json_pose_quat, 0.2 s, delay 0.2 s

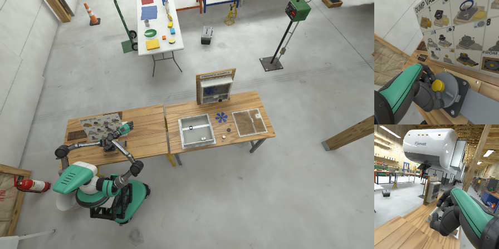R 598 -324 423, 66 -17 -73, 38 -76 53, 8, tips 18 31 106, 18 64 108, 6 44 74, -9 41 66, -21 39 60. L 483 30 131, 1 -2 -100, -35 -94 1, 17, tips 17 -24 106, 17 -68 107, 6 -43 70, -10 -40 62, -21 -39 56. Base. Camera -25 -989 1757, 44 10 -89, 10 -99 -7
{"right": {"position": [0.598, -0.324, 0.423], "rotation": [0.200, 0.884, 0.286, 0.311], "gripper": 0.008, "thumb": [0.018, 0.031, 0.106], "index": [0.018, 0.064, 0.108], "middle": [0.006, 0.044, 0.074], "ring": [-0.009, 0.041, 0.066], "little": [-0.021, 0.039, 0.060]}, "left": {"position": [0.483, 0.030, 0.131], "rotation": [0.007, 0.984, -0.177, 0.006], "gripper": 0.017, "thumb": [0.017, -0.024, 0.106], "index": [0.017, -0.068, 0.107], "middle": [0.006, -0.043, 0.070], "ring": [-0.010, -0.040, 0.062], "little": [-0.021, -0.039, 0.056]}, "base": [0.000, 0.000, 0.000]}

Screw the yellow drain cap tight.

{"right": {"thumb": [0.017, 0.031, 0.106], "index": [0.017, 0.063, 0.108], "middle": [0.006, 0.043, 0.073]}, "left": {"position": [0.486, 0.032, 0.130], "rotation": [0.016, 0.828, -0.561, -0.001], "gripper": 0.001, "thumb": [0.017, -0.029, 0.105], "index": [0.018, -0.060, 0.105], "middle": [0.006, -0.044, 0.066], "ring": [-0.010, -0.041, 0.058], "little": [-0.021, -0.040, 0.053]}}
